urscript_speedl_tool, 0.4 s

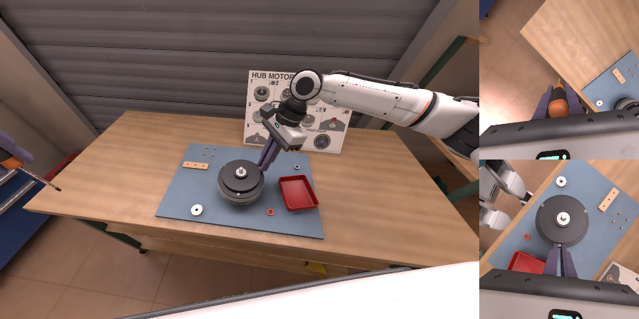R 75 400 321, -27 96 -11, -38 0 93, 8. L -445 238 201, 0 100 0, 67 0 74, 29. Base. Head -8 49. Camera 510, 0 75 66, 100 0 0

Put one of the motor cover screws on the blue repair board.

speedl(in_tool([0.098, 0.059, -0.053, -0.08, -0.02, 0.28]), a=5) # right
rq_move(241) # right
speedl(in_tool([0.000, 0.000, 0.000, 0.00, 0.00, 0.00]), a=5) # left
rq_move(255) # left
set_base([0.000, 0.000, 0.000])
set_head([0.00, 0.00])
